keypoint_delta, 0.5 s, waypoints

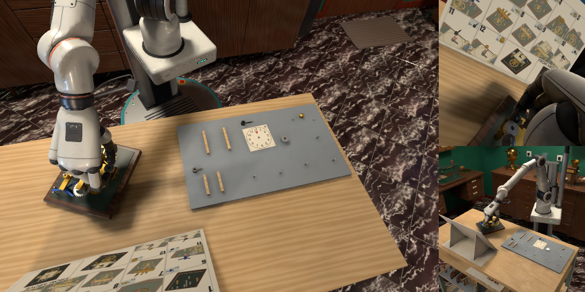R -265 597 251, 0 100 0, -4 0 -100, 9, tips 26 43 155, 26 85 156, 9 63 102, -14 59 90, -31 58 82. Base. Camera 661, 4 87 49, 100 -5 0

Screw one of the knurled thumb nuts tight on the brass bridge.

R500500500500500496501500505t484502500i514500500m500500500r500499500l501500500 B500500500
